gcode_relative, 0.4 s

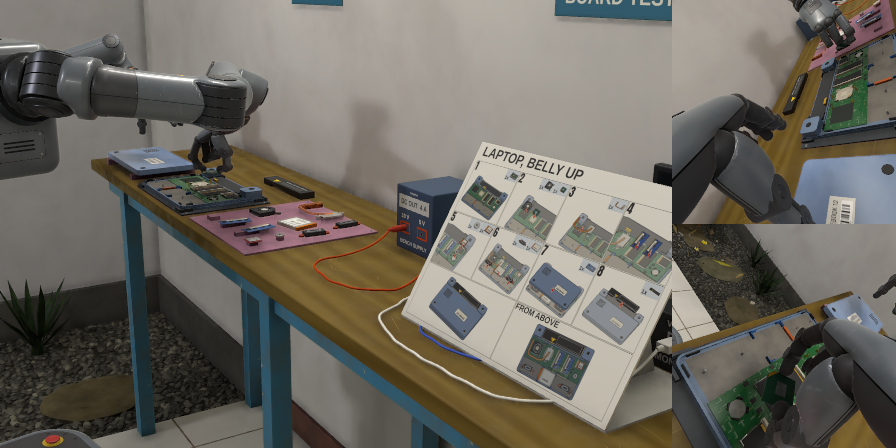R 519 -43 68, -1 -1 -100, -25 97 -1, 16, tips 17 24 108, 26 67 110, 6 45 65, -13 42 58. L 590 320 124, 11 -24 -97, -38 89 -26, 96, tips 17 13 122, 29 -106 123, 6 -107 125, -18 -107 121. Base. Camera -518 -1682 490, 63 73 -27, 76 -65 0

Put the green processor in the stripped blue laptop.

T1 G91 G1 X19.9 Y51.9 Z-1.4 A-0.4 B0.2 C-15.4 S0.6
